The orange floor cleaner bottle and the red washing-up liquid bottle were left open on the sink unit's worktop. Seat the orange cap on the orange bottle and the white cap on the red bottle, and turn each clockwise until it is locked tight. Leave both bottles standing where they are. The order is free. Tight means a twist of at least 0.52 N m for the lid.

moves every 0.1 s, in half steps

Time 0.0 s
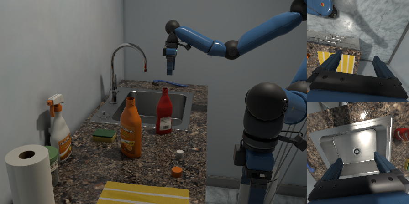C522 R527614636500600500482500402094e602580622 L558613384500600500483500402094e607575443

L500500500500500500463
R501502497501498502500 L496504506501498502500
R499504492500498506500 L491510514501496502500
R498512484502494510500 L483520533500490504500
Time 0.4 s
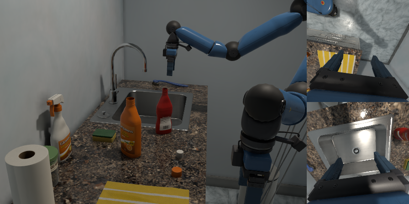C522 R527615634497600500484500401094e603581622 L556614386499600500485500401077e607576444

R496518474503490518500 L471530552501486508500
R496524467502488523500 L466536571502482510500
R496526463501486525500 L466536584500478511500
R495526461502486527500 L472534593500476511500
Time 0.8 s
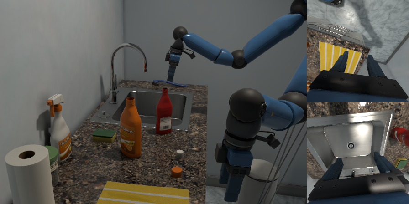C522 R526621627479598501494500400094e611591618 L549622403491600499500499400057e608587454

R497524460500486528500 L475528596500478511500
R497524460500486528500 L478524597500480511500
R497524460500486528500 L480522598501478508500
R497522460499486526500 L482520597501478508500
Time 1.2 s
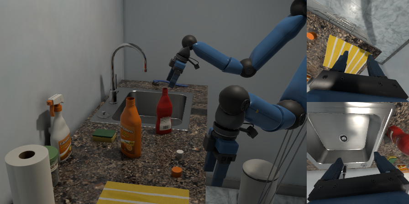C522 R525626618459591498505500400094e622601614 L544628425484599497517500402057e612599469

R497522460498486527500 L482518597499480509500
R497522460498486527500 L485518598498480507500
R499522460496486527500 L485518598498480507500
R501520459495488526500 L485518598497480510500
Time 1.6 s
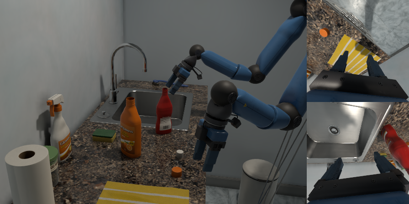C522 R524631609443581491515500401094e633608611 L541632446479597492533500405057e617607482

R504518460495488526500 L485520598497478510500
R505518459496486527500 L484524596497478510500
R507518458493486526500 L483526595495480510500
R507516458493486526500 L485526594494480513500
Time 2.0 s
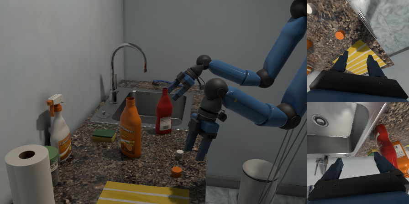C522 R525635600429568482525500403094e644613610 L537637468473595485548499412057e623612494

R505514459493486526500 L483526595494480513500
R505514459491488525500 L483528595494480511500
R506514461491488525500 L485528594494480511500
R504512462492488524500 L487526593494480511500
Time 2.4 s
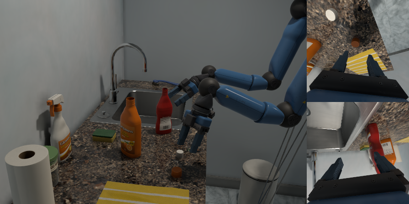C522 R526638592420554472533500406094e652616609 L534642486468592476560500420057e628614502

R504510460492490523500 L487526593492480512500
R501508459490490523500 L487528593491480510500
R500510457489490526500 L487530593491478510500
R499506453489490526500 L490530579489476511500
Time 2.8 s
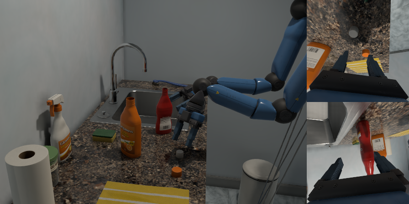C522 R527640581414534462541500409094e657617609 L531650509466586463574499432057e628613510

R499504453488492524500 L494530556489478511500
R501504463490494519500 L498522533493484509500
R501502476495496510500 L501516513496490506500
R501498487498498505500
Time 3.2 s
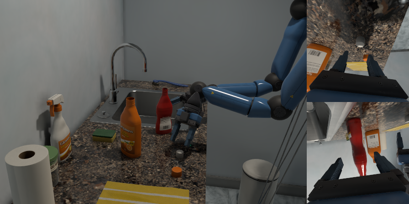C522 R526641575412521457544500410094e657617608 L531654515466582454581500441057e626612515

L499502498500498500500
L500500500
hold
hold
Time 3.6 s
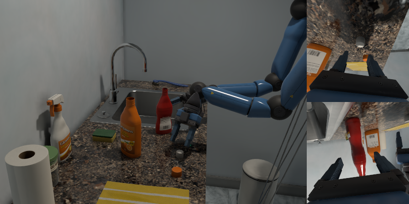C522 R526641574412521457544500410094e657617608 L531654515466582454581500441057e625612515

R495500498 L500502500
R488498492 L502510499
R474498484 L502522499
R462500479 L502532499
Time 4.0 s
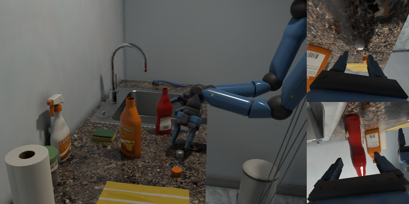C522 R522641572412521456544500410094e653616607 L531658515466582454581500441057e626612515

R457500478 L502538499
R460500479 L500538500
R466500483 L500532500
R476500488 L500522500
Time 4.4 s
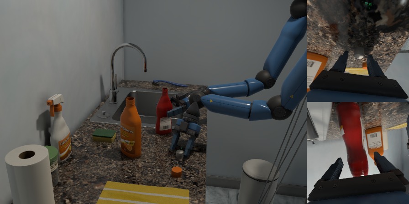C522 R514641568412521457544500410094e643613605 L531666515467582454581500441057e626612515

R487500494 L503514501
hold
hold
hold
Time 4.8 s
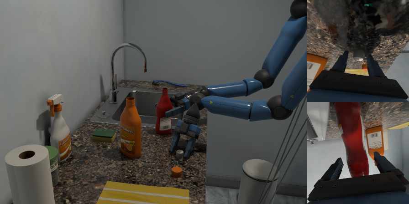C522 R513641567412521457544500410094e641612604 L531667515466582454581500441057e626612515

R500500500500500500460 L500500500500500500460
R499500498500500500460 L500500500500500500460
R500498500500500500460 L500498500500500500460
L500498500
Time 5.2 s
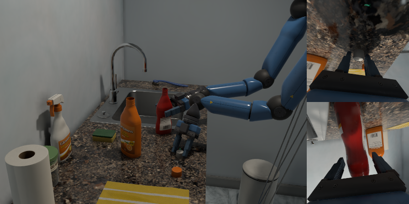C522 R512641567412521457544500410076e641612604 L531667515466582454581500441034e626612515

R502500499500500500460 L500500500500500500460
R502500499500500500460
R500500500500500500460
R500500500500500500490
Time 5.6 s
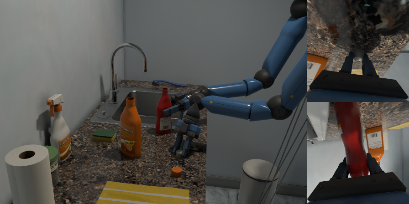C522 R513641567412521457544500410052e641612604 L531667515466582454581500441029e626612515

R500500500500500500490
R500500500500500500490 L500492500
L500482500
L502460506
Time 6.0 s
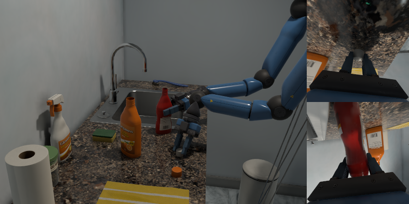C522 R513641567412521457544500410052e641612604 L531664515466582454581500441029e626612515

L503438514500502500500
L499422524
L495412532
L487410537498494501500
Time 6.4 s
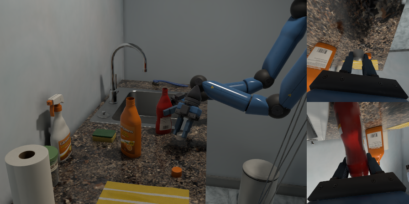C522 R513641567412521457544500410052e641612604 L531649520466582455580501440029e624611517

L477414541496490501500
L465420542493486503500
L456426545491484504500
L457434555491482506500
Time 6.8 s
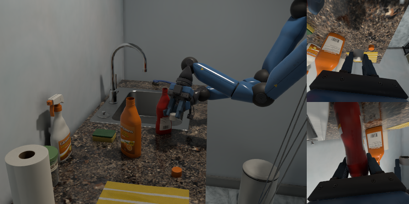C522 R513641567412521457544500410052e641612604 L524631530469579447586500448029e612603526

L466440567495480504500
L478446575498482501500
L485448581500486500500
L484444579502488499500
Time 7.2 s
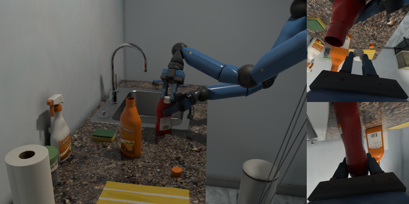C522 R513641567412521457544500410052e641612604 L518619546475577441592500461029e600589539

L478438571502488499500
L481442567506488500500
L493456569510488498500
L504474559509490496500
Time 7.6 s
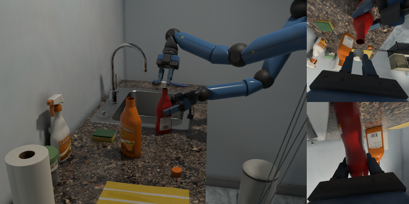C522 R513641567412521457544500410052e641612604 L515606563482580443596500471029e591570550

L509490539507492497500
L508500520506496500500
hold
hold
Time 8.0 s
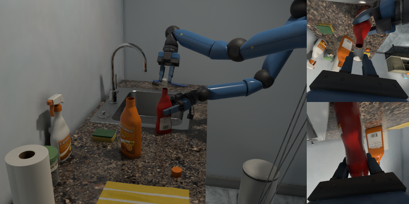C522 R513641567412521457544500410052e641612604 L517606567484582445596500473029e590565553

hold
hold
L501506502
L501514502
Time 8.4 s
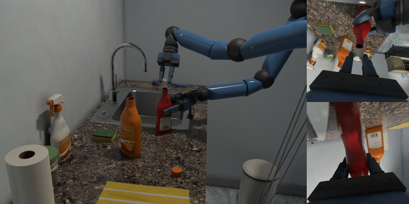C522 R513641567412521457544500410052e641612604 L517607567484582445596500473029e590565552

L501518502
L500518500
L500516500
L500516500
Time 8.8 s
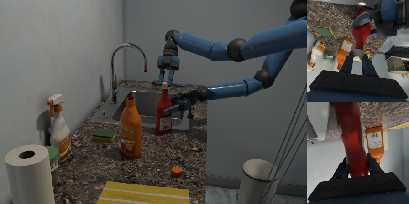C522 R513641567412521457544500410052e641612604 L516611568484582445596500473029e590565553

L500514500
L500510500
hold
hold
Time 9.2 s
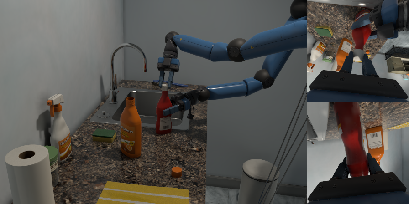C522 R513641567412521457544500410052e641612604 L516612568484582445596500473029e590565553

hold
L500508500
L500516500
L500516500
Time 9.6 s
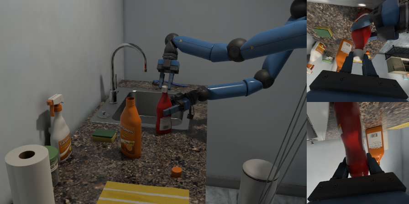C522 R513641567412521457544500410052e641612604 L516614567484582445596500473029e590565553

L500512500500506500500
L500506500500514500500
L498504501500522500500
L497504499500532500500
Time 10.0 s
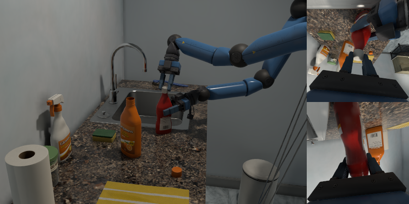C522 R513641567412521457544500410052e641612604 L516616568478582447592500461029e592570551

L498504501500536500500
L498504501500538500500
L498504501500538500500
L498504501500538500500
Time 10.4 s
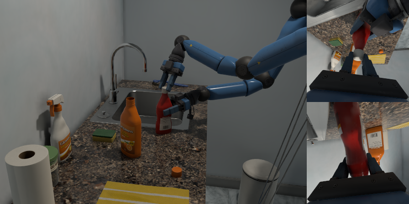C522 R513641567412521457544500410052e641612604 L516616568465582454580500440029e599582547

L496504501500538500500
L496504501500540500500
L498504501500540500500
L498504501500538500500
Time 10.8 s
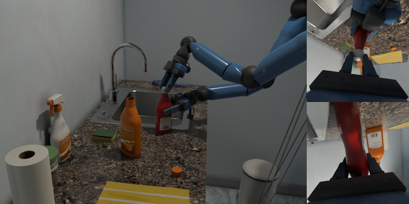C522 R513641567412521457544500410052e641612604 L516616568452582468556500417029e604591542

L498504501500538500500
L499504503500538500500
L499504503500538500500
L498504501500538500500
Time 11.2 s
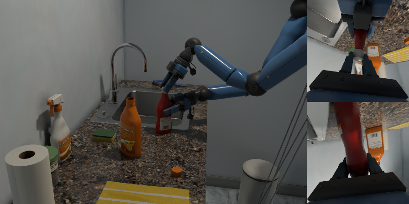C522 R513641567412521457544500410052e641612604 L515616569446582481533500406029e608597537

L499504503500540500500
L499504503500540500500
L499504503500538500500
L499504503500538500500
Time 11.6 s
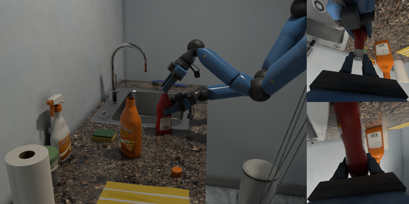C522 R513641567412521457544500410052e641612604 L515616569443582500501500400029e611600532

L499504503500538500500
L499504503500538500500
L499504503500538500500
L499504503500538500500
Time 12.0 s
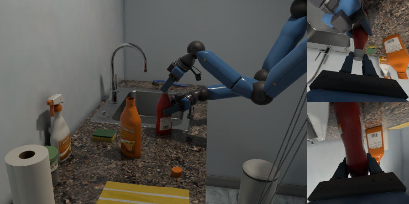C522 R513641567412521457544500410052e641612604 L515616570445582516473500404029e611602528

L499504503500540500500
L501504502500540500500
L501504502500538500500
L499504503500538500500
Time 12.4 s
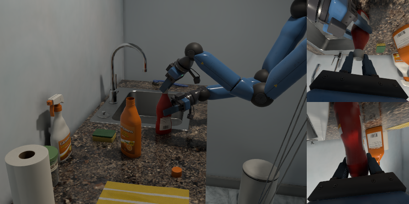C522 R513641567412521457544500410052e641612604 L515616570452582531446500416029e610603524

L499504503500538500500
L501504502500538500500
L501504502500538500500
L501504502500538500500
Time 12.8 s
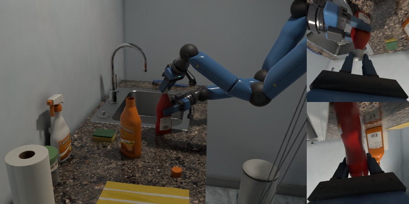C522 R513641567412521457544500410052e641612604 L516616571463582544424500435029e607601521

L501504502500538500500
L501504502500538500500
L501504502500540500500
L501504502500540500500
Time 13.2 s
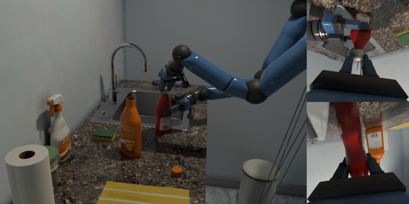C522 R513641567412521457544500410052e641612604 L516616571477582553408500460029e602598520

L501504502500538500500
L500504500500538500500
L502504499500538500500
L502504499500538500500
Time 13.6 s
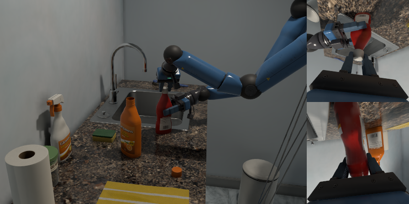C522 R513641567412521457544500410052e641612604 L517616571493582557401500487029e595593519

L500504500500538500500
L500504500500538500500
L502504499500538500500
L502504499500538500500
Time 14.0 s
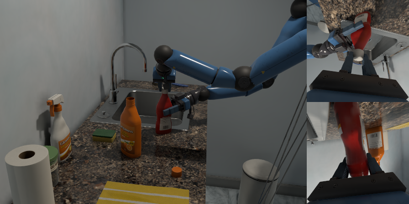C522 R513641567412521457544500410052e641612604 L517616571508582557401500513029e588585520

L502504499500538500500
L502504499500538500500
L500504500500538500500
L500504500500536500500
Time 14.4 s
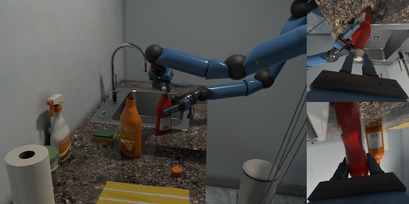C522 R513641567412521457544500410052e641612604 L518616571525582552410500544029e581575522

L500504500500532500500
L500504500500524500500
L500504500500514500500
L499504498501506502500
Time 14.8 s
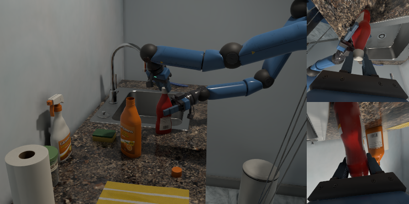C522 R513641567412521457544500410052e641612604 L518616571533582547418500557029e576564524

hold
L498504501500500500500
L498504501
hold
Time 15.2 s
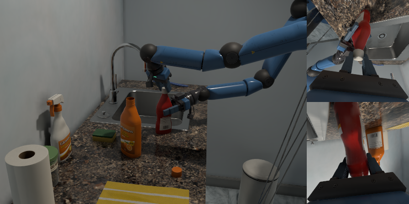C522 R513641567412521457544500410052e641612604 L518616571533582547418500557029e576564524

L498504501500500500517
hold
hold
hold
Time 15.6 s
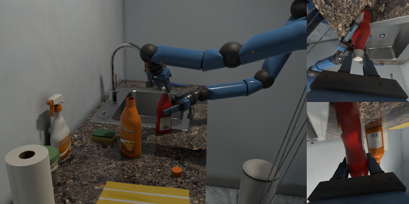C522 R513641567412521457544500410052e641612604 L518616571533582547418500558041e576564524

hold
hold
hold
L499498498500496500500
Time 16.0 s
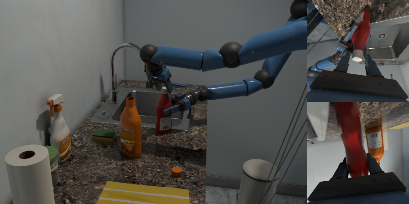C522 R513641567412521456545500410052e641612604 L518617571533582547418500557046e576564524

L499498498500490500500
L498498501500480500500
L498500501500472500500
L500500500500468500500
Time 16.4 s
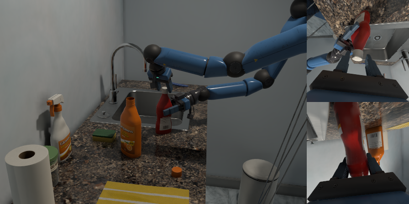C522 R513641567412521456545500410052e641612604 L517616571524582552409500543046e580572522

L500500500500464500500
L498500501500462500500
L498500501502464499500
L498500501502464499500
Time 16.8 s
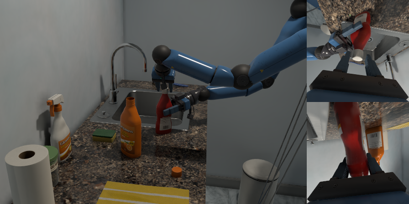C522 R513641567412521456545500410052e641612604 L517616571511582556402500519046e587584520

L498500501500464500500
L497500503500464500500
L496502501500464500500
L497502499500464500500
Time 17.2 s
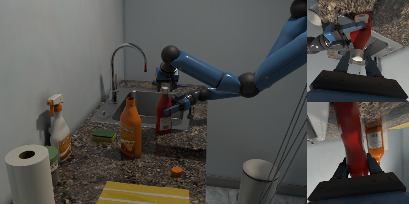C522 R513641567412521456544500410052e641612604 L517616571493582557401500487046e594591519

L497500499500464500500
L498500501500464500500
L498500501500464500500
L497500499500464500500
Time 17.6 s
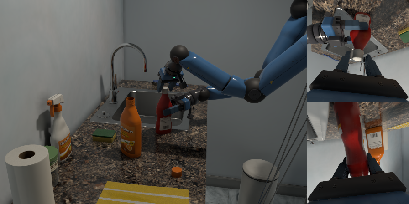C522 R513641567412521457544500410052e641612604 L516616571479582553407500464046e600597519

L497500499500464500500
L497500499500464500500
L499500498500464500500
L497500499500464500500
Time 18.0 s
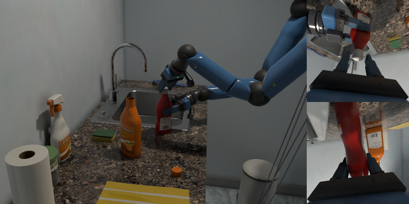C522 R513641567412521457544500410052e641612604 L516616571464582544423500436046e605601521

L497500499500464500500
L497500499500466500500
L500500500500470500500
L499500498500478500500
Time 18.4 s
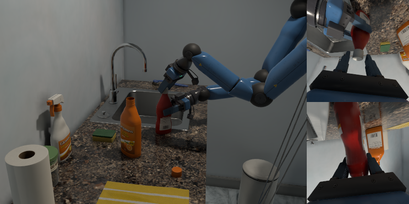C522 R513641567412521457544500410052e641612604 L515616571455582535439500421046e609602523

L499500498500486500500
L500500500
hold
hold
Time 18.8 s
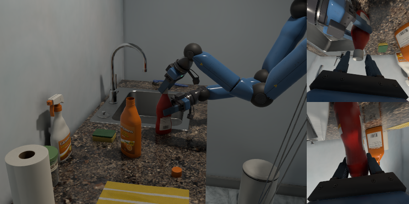C522 R513641567412521457544500410052e641612604 L515616570453582532444500417046e610603523

L500500500500500500460
L500500500500500500460
L500500500500500500460
hold
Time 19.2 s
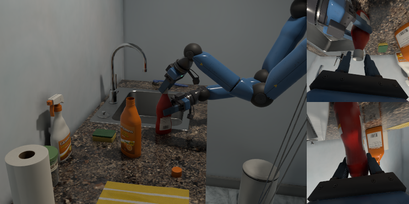C522 R513641567412521457544500410052e641612604 L515616570453582532444500417041e610603523

L500500500500500500460
hold
hold
L500500500500504500500
